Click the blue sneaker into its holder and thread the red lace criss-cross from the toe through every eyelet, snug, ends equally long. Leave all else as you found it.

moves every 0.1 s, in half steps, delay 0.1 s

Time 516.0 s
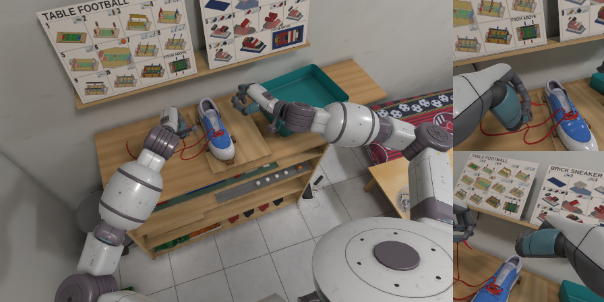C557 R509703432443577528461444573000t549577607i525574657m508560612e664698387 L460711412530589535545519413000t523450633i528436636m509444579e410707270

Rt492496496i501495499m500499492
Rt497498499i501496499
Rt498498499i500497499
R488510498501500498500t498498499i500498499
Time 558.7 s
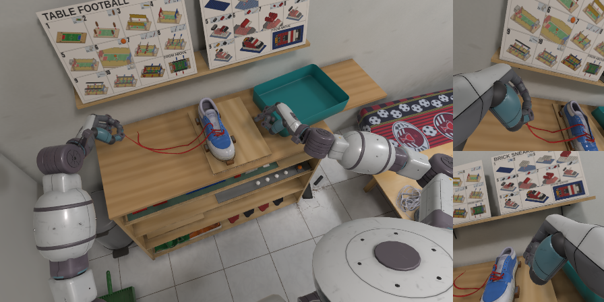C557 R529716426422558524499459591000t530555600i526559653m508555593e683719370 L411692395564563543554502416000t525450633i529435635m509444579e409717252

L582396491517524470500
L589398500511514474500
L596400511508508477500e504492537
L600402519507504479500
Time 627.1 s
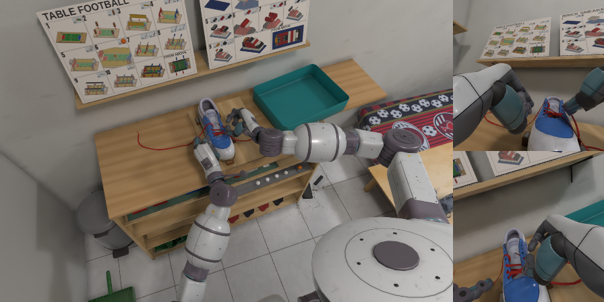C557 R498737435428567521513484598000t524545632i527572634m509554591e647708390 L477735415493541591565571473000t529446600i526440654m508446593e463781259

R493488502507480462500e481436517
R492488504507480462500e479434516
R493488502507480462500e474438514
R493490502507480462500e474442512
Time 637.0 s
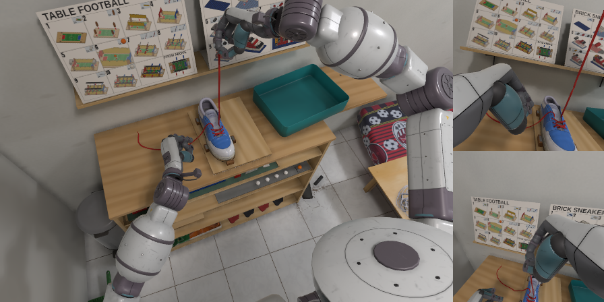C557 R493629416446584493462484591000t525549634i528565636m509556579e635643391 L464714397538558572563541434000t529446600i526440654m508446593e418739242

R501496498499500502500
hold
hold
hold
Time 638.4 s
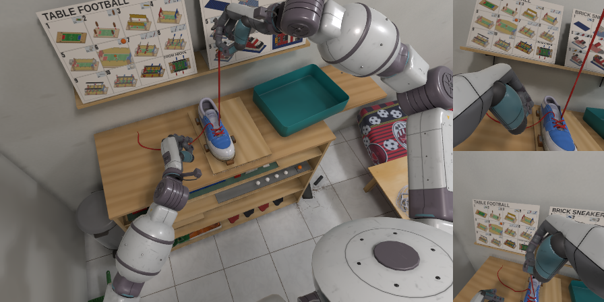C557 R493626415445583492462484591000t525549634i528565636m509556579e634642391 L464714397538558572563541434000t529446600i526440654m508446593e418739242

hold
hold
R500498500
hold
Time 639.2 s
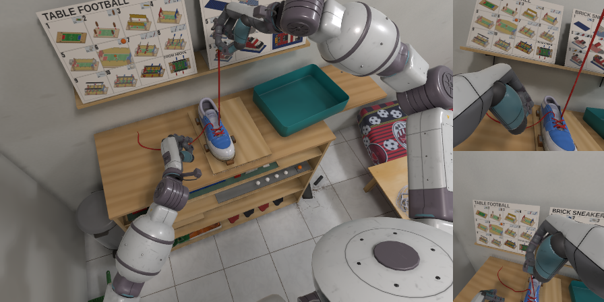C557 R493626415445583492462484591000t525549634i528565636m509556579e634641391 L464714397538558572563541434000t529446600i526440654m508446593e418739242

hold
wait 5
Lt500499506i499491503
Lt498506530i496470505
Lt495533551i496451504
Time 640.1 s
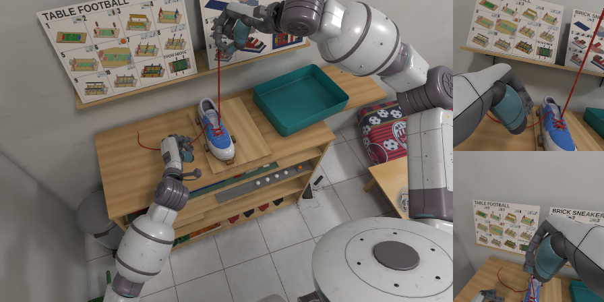C557 R493626415445583492462484591000t525549634i528565636m509556579e634641391 L464714397538558572563541434000t529446601i526439654m508446593e418739242

Lt493562545i497443498
Lt495557523i499459495
Lt497538502i500475495
Lt499516497
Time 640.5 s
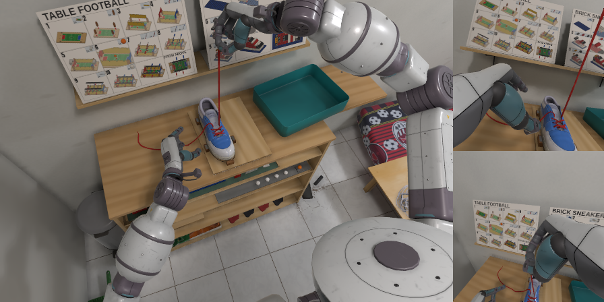C557 R493626415445583492462484591000t525549634i528565636m509556579e634641391 L464714397538558572563541434065t523498655i522380656m508446593e418739242

hold
hold
hold
R486512493496494499500 L491494497493514495500t500494502i500503501
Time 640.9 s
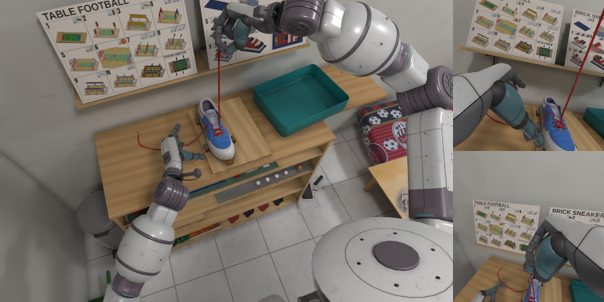C557 R493626415445583492462484591000t525549634i528565636m509556579e634641391 L464714397538558572563541434085t522514652i522372653m508446593e418739242

R472526484492488497500e479508505 L483488494488528492500t500491502i500506502
R462534480491486497500e476512506 L473482492487536489500t500488501i500509501e442378471
R464532483488488498500 L474484491485536488500t500489500i500511501
R471530485488488498500 L472480490487532489500t500491499i500510499
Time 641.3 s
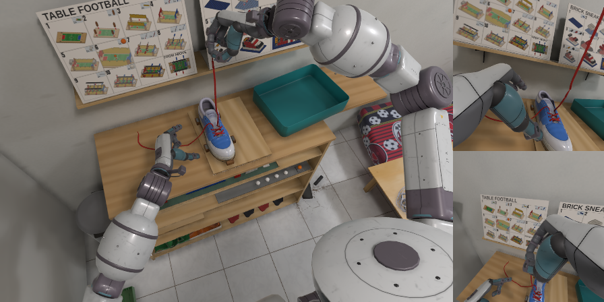C557 R487631412448584484455489589000t525549634i528565636m509556579e630643391 L461712396554561559551532420069t522503654i522381655m508446593e411725239

R477528487490488499500 L477480494487532489500t500491500i500509500e486458503
R476530489490488499500 L479482494488532487500t500490500i500510500e500496519
R477536492490484499500 L481478495486538486500t500490497i500510495e512530545
R484548496489478500500 L478472496481548481500t500490490i500510490e522550576
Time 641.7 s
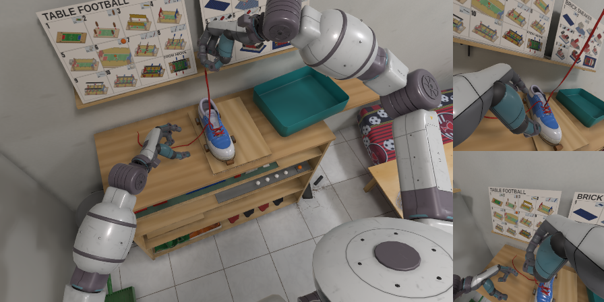C557 R482637409451583473447497585000t525549634i528565636m509556579e625647393 L458708393570560539533520408051t522491653i522393655m508446593e407714239

R497560503491472501500 L482460498483550471500t502490485i502509486e526548592
R515566516493470502500 L490452499490538452500t502491483i502508485e527544571
R530566523494468504500t500507496i501494496 L498450499491524437500t502493489i503509490e527546548
R536566524496468505500i501493496 L507448505491516429500t501493494i502509495e532554541
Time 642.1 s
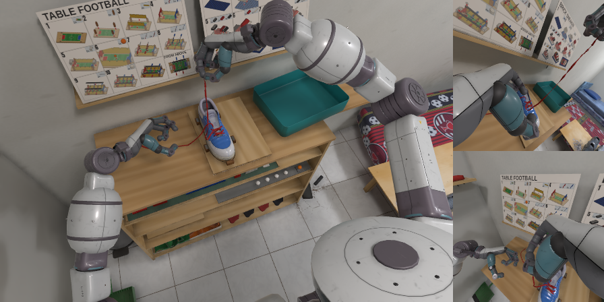C557 R483649410457581459431501573000t525549634i528565636m509556579e624657395 L455699391591541510508507401031t524478637i524407638m508446593e412723254

R531558520496472505500t501508496i502492495 L517448517495512430500t500491498i501510499
R519532513t501509495i502491495m500500499 L529452532503506431500t500491499i501510500
R507510505t501510495 L541458545509498433500i501505500
Rt500509495 L555462554513492435500t500495500i501505500
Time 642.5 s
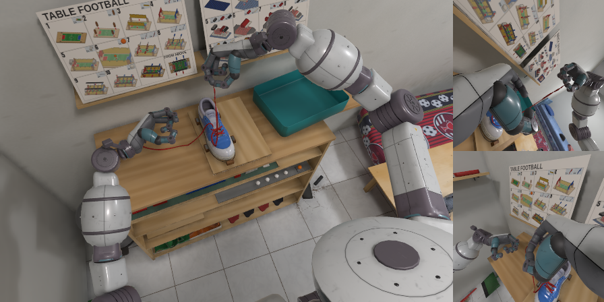C557 R488659413462579451421500561000t525549633i528565636m509556579e628670397 L459686395600493503503504400015t524468633i526419635m508446593e420736263

Rt500506497i501494497 L562462558517490436500t500496501i500501500e599602563
R500500500t499504498i500495498 L566470560516490438500t500503500i500503499m500500499e614600566
Ri500495497 L565476551513494441500t500503500i500501500m501500500e621594565
L564480534508498448500t500500499e630588557
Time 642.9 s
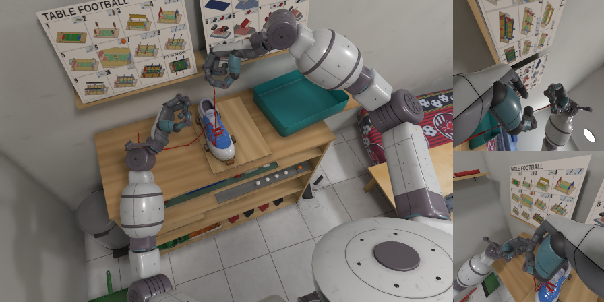C557 R488659412462579451421500561000t525549634i528565636m509556578e628670397 L470676407587451505512512401011t524466633i526422635m508446592e439756275

L563484520506502453500t500496500m500500501e637580551
L560484511507504456500t500495500
Rm500500501 L552488508505504463500t500499500i500502500
L530494506504502478500t500497498i500505498m500500497
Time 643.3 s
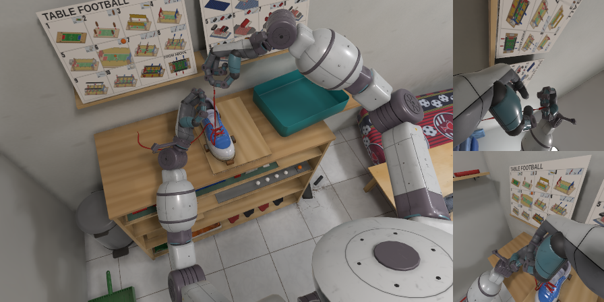C557 R488658412462579451421500561000t525549634i528565636m509556578e628670397 L481672410567426501515512402008t524463633i526422635m509446593e465771286

L508496501501502492500t500499500i499500500m500500499
Lt500499500i500501500
Li500498501m500500502
hold
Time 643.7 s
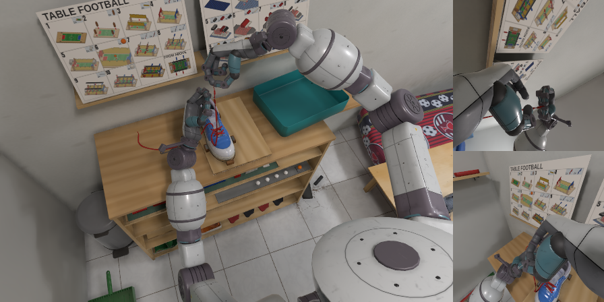C557 R488659412462579451421500561000t525549634i528565636m509556579e628670397 L483671411562422499514512402006t524462633i526424635m509446592e473775288

hold
R502500501 L501500503
L502500501
L502500501
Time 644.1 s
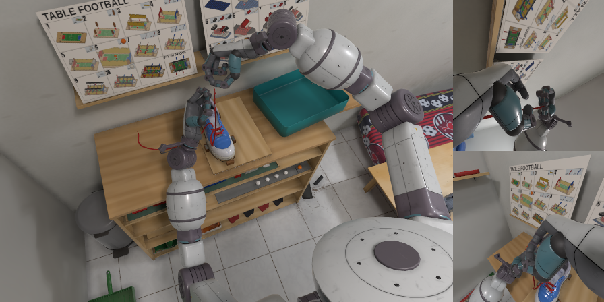C557 R488659412462579451421500561000t525549634i528565636m509556579e628670397 L484671411562422499514512402006t524461633i527423635m509446593e473775288

hold
hold
hold
hold
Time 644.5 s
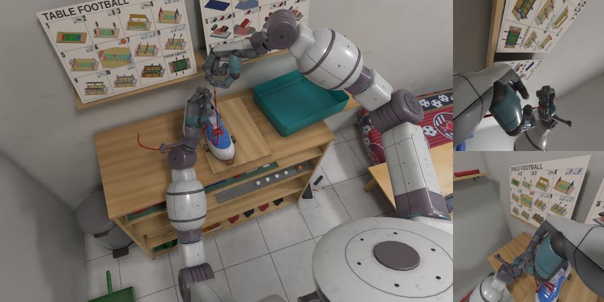C557 R488659412462579451421500561000t525549634i528565636m509556579e628670397 L484671411562422499514512402006t524461633i527423635m509446593e473775289

hold
hold
hold
hold
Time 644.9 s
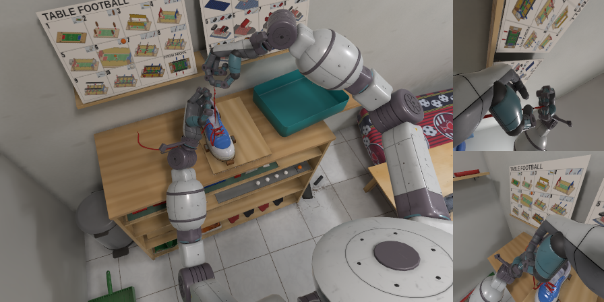C557 R488659412462579451421500561000t525549634i528565636m509556579e628670397 L484671411562422499514512402006t524461633i527423635m509446593e473775289

hold
hold
hold
hold
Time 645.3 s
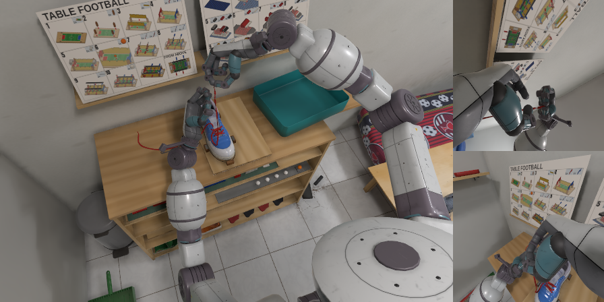C557 R488659412462579451421500561000t525549634i528565636m509556579e628670397 L484671411562422499514512402006t524461633i527423635m509446593e473775289

hold
hold
hold
hold
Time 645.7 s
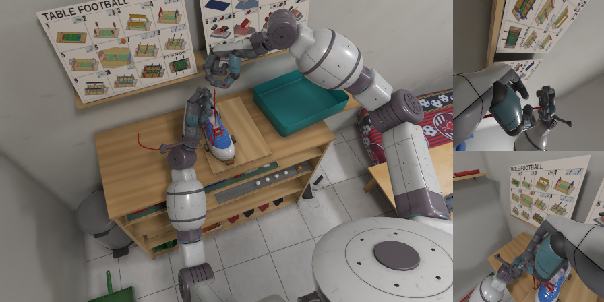C557 R488659412462579451421500561000t525549634i528565636m509556579e628670397 L484671411562422499514512402006t524461633i527423635m509446593e473775289

hold
hold
hold
hold
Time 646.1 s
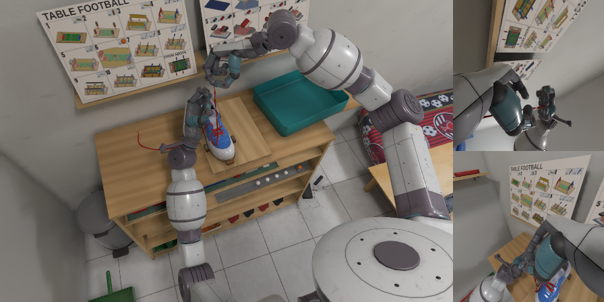C557 R488659412462579451421500561000t525549634i528565636m509556579e628670397 L484671411562422499514512402006t524461633i527423635m509446593e473775288

hold
hold
hold
L511490500
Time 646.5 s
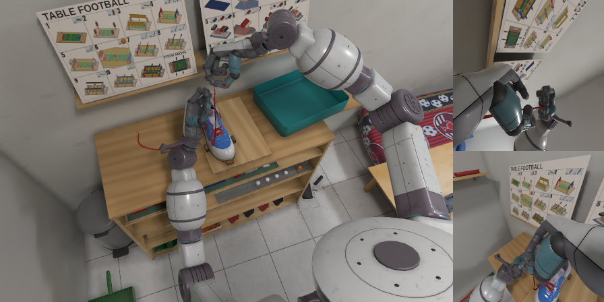C557 R488659412462579451421500561000t525549634i528565636m509556579e628670397 L484671411562422499514512402006t524461633i527423635m509446593e473775289

L521480501
L527474501
L525478501
L517484500
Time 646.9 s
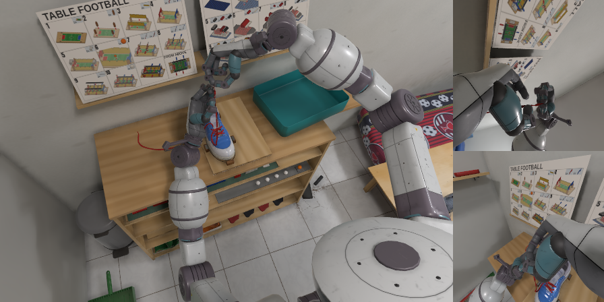C557 R488659412462579451421500561000t525549634i528565636m509556579e628670397 L488667411562422499514512402006t524461633i527423635m509446593e473774290

L510492497
hold
hold
hold
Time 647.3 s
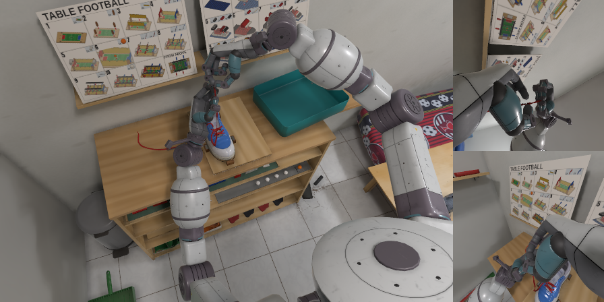C557 R488659412462579451421500561000t525549634i528565636m509556579e628670397 L490666411562422499514512402006t524461633i527423635m509446593e473774290

Lt500496500i500503500
Lt500495500i500505500
hold
Lt500497500i501505500
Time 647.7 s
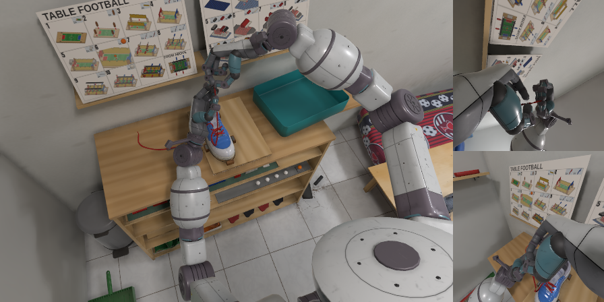C557 R488659412462579451421500561000t525549634i528565636m509556579e628670397 L490666411562422499514512402001t524458633i527426635m509446593e473774290

Lt500497500i501505500
Li501505500
Lt499497500i500505500
Lt499497500i500505499
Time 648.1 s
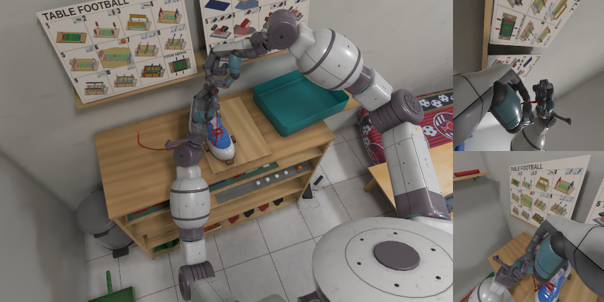C557 R488659412462579451421500561000t525549634i528565636m509556579e628670397 L490666411562422499514512402000t524455633i528432636m509446593e473774290

Lt500496500i501505499
Li501505499
Lt500495500
Lt500498499i500502499
Lt501495497i501504497m500500497
Lt501493496i501507495m500501496
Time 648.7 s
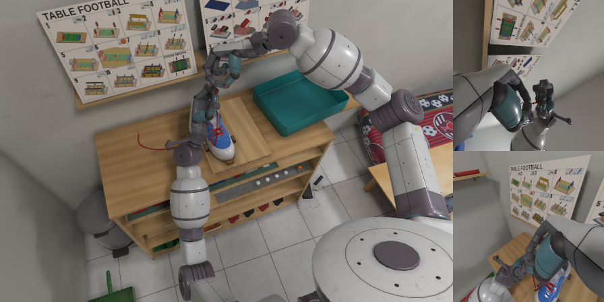C557 R488659412462579451421500561000t525549634i528565636m509556579e628670397 L490666411562422499514512402000t524453634i528435636m509446593e473774290

Li501507496
L498498499m500500496
Lm500500496
L498500499m500500496
